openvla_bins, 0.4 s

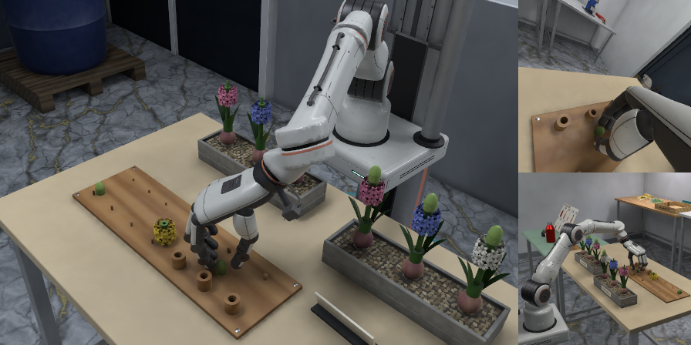R -67 163 1013, -3 81 59, -100 -7 4, 26, tips 21 43 177, 30 90 178, 6 90 178, -18 91 173, -39 94 155. Base. Camera 764, 3 -81 -58

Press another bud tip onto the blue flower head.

128 132 131 128 128 128 22 128 135 128 128 121 128 128 123 128 128 123 128 128 123 128 128 128 128
